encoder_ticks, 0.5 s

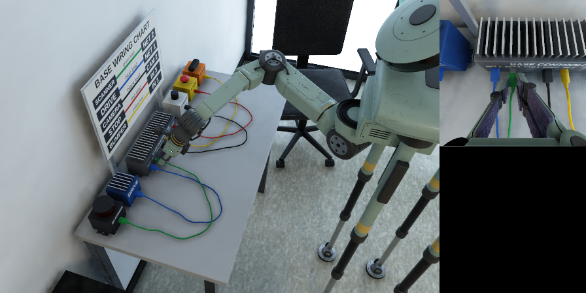R joints 35 103 -94 102 -106 72 71, 831 145 49, 49 1 -87, 2 -100 0, 16. Torso joints 599. Base. Camera 350 918 1093, 22 -63 -74, -95 -32 0
2444,3224,977,3211,846,2868,2858,16,599,0,0,2048

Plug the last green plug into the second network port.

2434,3220,973,3183,844,2862,2842,0,599,0,0,2048
